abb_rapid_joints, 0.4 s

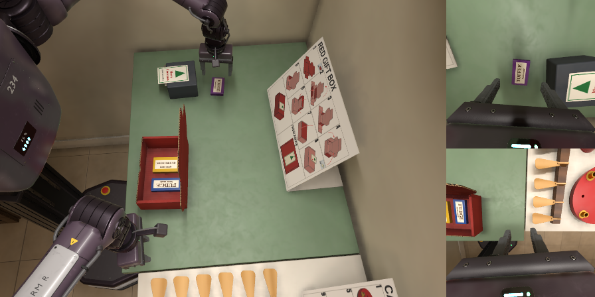R joints 101 53 -112 131 -74 -12 -31, 368 -189 202, 13 -1 -99, 28 -96 5, 40. L joints 91 64 -121 76 -60 7 -164, 474 477 99, 1 1 -100, -100 -3 -1, 85. Torso joints 829. Base. Camera 582 -316 1055, -5 45 -89, 99 10 0
T_ROB_R: MoveAbsJ [100.6,53.5,-112.5,131.4,-74.0,-12.1,-30.6], vmax, fine, tool0;
T_ROB_R: g_MoveTo 39.7;
T_ROB_L: MoveAbsJ [90.8,64.3,-121.2,76.2,-59.7,6.6,-164.2], vmax, fine, tool0;
T_ROB_L: g_MoveTo 85.0;
Set_torso [829.2];
Set_base [0.0,0.0,0.0];

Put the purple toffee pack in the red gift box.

T_ROB_R: MoveAbsJ [100.6,53.5,-112.5,131.5,-74.0,-12.0,-30.5], vmax, fine, tool0;
T_ROB_L: MoveAbsJ [83.1,59.4,-121.7,69.5,-53.2,8.4,-164.0], vmax, fine, tool0;
T_ROB_L: g_MoveTo 76.0;
Set_base [0.1,0.0,0.0];
